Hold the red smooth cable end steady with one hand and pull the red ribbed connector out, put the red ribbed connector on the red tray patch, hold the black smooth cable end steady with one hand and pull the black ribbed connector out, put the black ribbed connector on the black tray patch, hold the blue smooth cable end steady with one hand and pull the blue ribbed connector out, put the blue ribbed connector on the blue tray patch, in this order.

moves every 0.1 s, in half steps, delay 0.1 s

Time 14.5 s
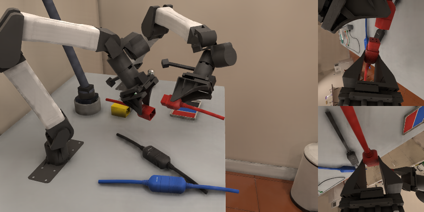C529 R493618446550586490553479582037 L515604444460560431530580553029

R547600508468468511500 L550566678606476456500
R537576504 L543566678608478455500
R527550504 L535564666602480457500
R518534503 L532564643590482462500
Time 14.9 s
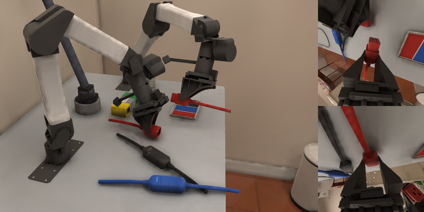C529 R498635448542589481540501592037 L523612464481590460533544583029

L527562604566486470500
R517518505502498493500 L522556567
R518514506 L518540539
L517522515
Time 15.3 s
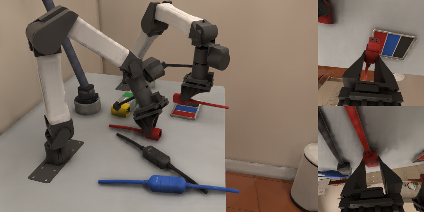C529 R498638447542588479537504593037 L526622481495600495531506595029

L514508502
hold
hold
L504498499499498496500
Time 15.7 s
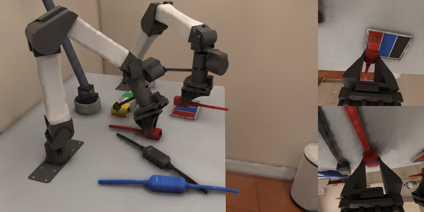C529 R498638447543588480536504593037 L527625483498600499531502595029

hold
hold
hold
R492516503502500506515 L507502502
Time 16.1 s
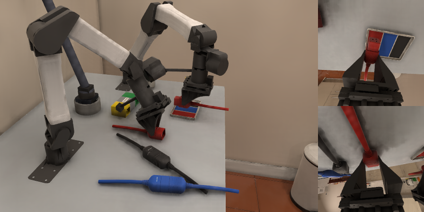C529 R501638447547586480537501593037 L528626483499600499531501595029

R492514503502500506523 L508508507
R491508505 L509518508498496497500
R492492506504500502515 L509524508
R488470507 L510528503496496495500
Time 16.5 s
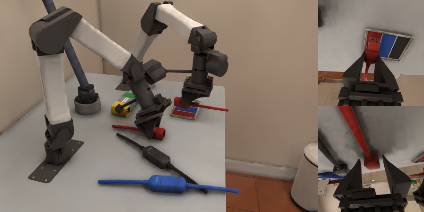C529 R500639448546587480537502593071 L528627485498600499530501595029

R484446500503502500500 L510528497
R485432468501514502500 L511528494495496494500
R485432427498528504500 L511528494
R487442385496542508500 L509526495
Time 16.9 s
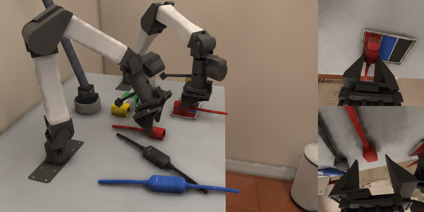C529 R500631447548586481538499592075 L528632486499600499529501596029

R490454357496552508500 L509522495
R493468350496552508500
R494484361498548507500
R492508404499532506500
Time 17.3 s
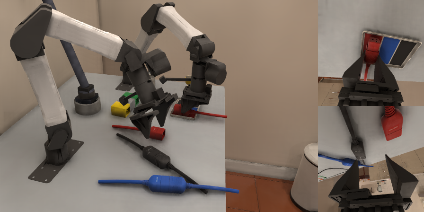C529 R501624427540586469561500579075 L528636486499600498529502596029

R493528447
R494534479500504503500
R500526497
R507514502
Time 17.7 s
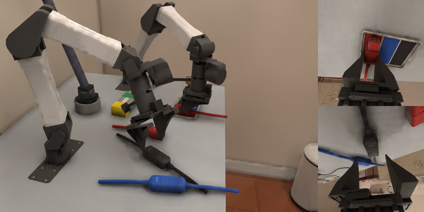C529 R499628417533587464570503571075 L528636486499600498528502596029

hold
hold
hold
R504514505 L508500494498498497510
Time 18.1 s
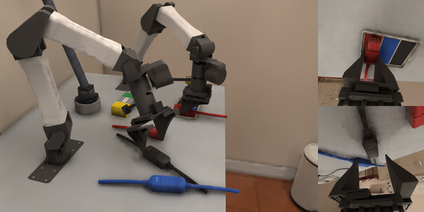C529 R500628417534587464570502572075 L528636486499600498528502596029

R503526508 L508500494498498497507
R503538510500500500500
R507544509
R510546510501504494500
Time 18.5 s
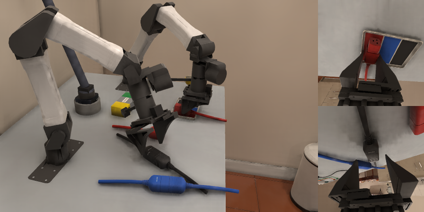C529 R499632418533587464569504572075 L528636485500600498529502596036

R511546507
R512540506
R514532502499504493460
R514520499499504493460
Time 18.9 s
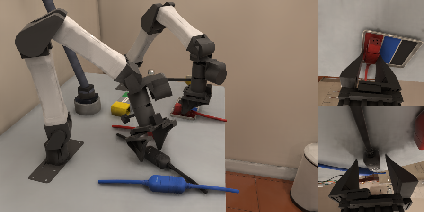C529 R498640419532588464569504572066 L528636485500600498529502596036

R514510499499502493460
R506504495498502497460
R506504498499502496490
R506504498499502496490
R504504499498502497490 L504496499
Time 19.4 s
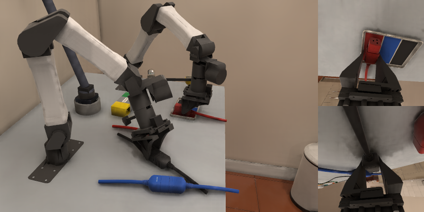C529 R499641419534587464570502571037 L528636485500600498529502596036

R499504506498498497500 L504484499
R492504512499494498500 L503468500
R483502524500490497500 L502444503
R475498536503484500500 L498424504498498501500
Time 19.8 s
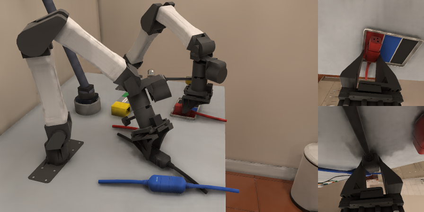C529 R499640420536586463569502572037 L529634485501600497528503596036

R465484543504480502500 L484404502487496506500
R463466547504480502500 L467390501470496514526
R468442559510480500500 L446382497448494521500
R470422578517478496500 L430378489429496526500
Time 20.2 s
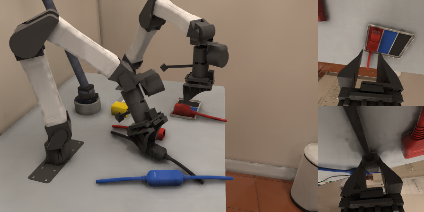C529 R496638426540586469561501579037 L529620485502599489527510596053

R476402596528476493500 L417378482413498531500
R479390609535474490500 L414376469401500530500
R482384619541472488500 L418382455394502528500
R480384626546470487500 L424386446393504526500
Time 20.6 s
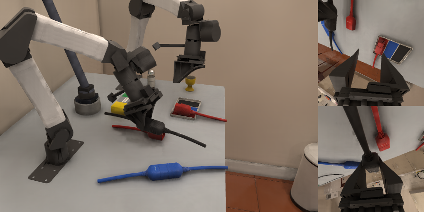C529 R494623440549586486549487586037 L518604486491589456520545587062

R481388627546468487500 L431396440399506524500
R485396625546468487500 L440410438411510520500
R490408613543472486500 L456434435432510514500
R493422597537478488500 L474460439
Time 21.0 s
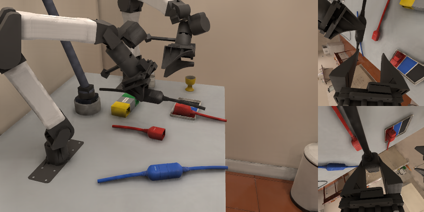C529 R492607458556582512532465588037 L506593481481562424514578561062

R498442571528484490500 L487476449
R504458550 L497484464
hold
hold
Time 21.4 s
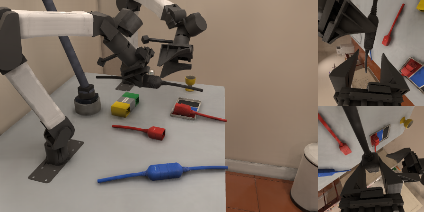C529 R490600467556578526523455586037 L504591475477551417514586549062

hold
L499498496
L497498492
L492500481495496504500
R509488511506502495500 L487504462492492503500
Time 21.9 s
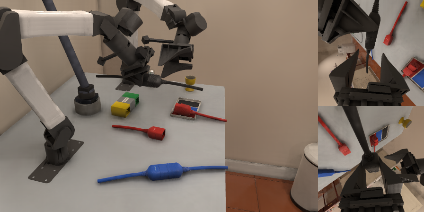C529 R490599468556578527523454586037 L504590474478550416514587548062

L487512442490488503500
L491516425487482500500
L499514424
L506512431489484496460
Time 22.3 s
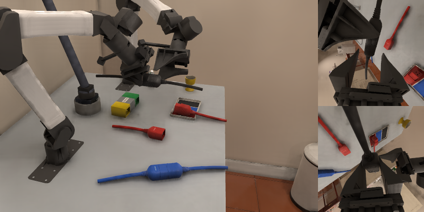C529 R490599468556578527523454586037 L500593469477548415511588546062

L512502447491488495460
L514498466493490495460
L511494481495494497470
R493490513510496503500 L529490485494486492500
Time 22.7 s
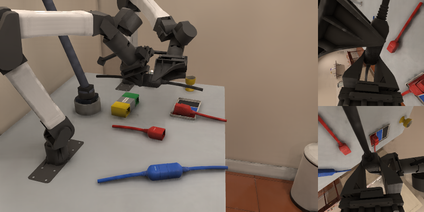C529 R490599467557578526523455586037 L499595462481546413510589545029

R410510518514478540500 L611474475489456468500
R310528521517456586500 L710452468483416440500
R210522522525442631500 L807412475474376413500
R131512518532432672500 L882378485468344393500
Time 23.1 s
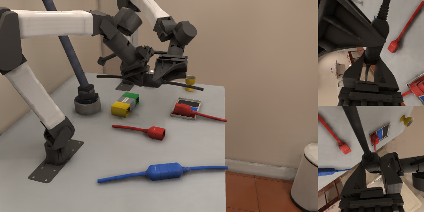C529 R490599466557579525523456587037 L502595462484545412509589545029

R125510520533434676500 L879376484468344390500
R237494500520462630500 L756390490469396420500
R443486505509498534500 L553462486488478479500
R572506514501516469500 L428526473502532516500
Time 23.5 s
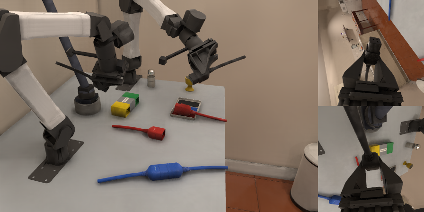C529 R450603469493591540523462590037 L543584459550530418520587544029

R606516515497518451500 L395542471507546528500
R597516512497514454500 L406540478
R566508509498510468500
hold
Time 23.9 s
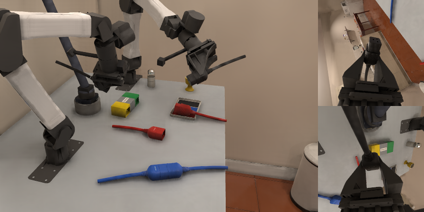C529 R457604470503591540524460588037 L535587456539532414521588543029

hold
hold
hold
R522512483493510495500 L498516520515504506500
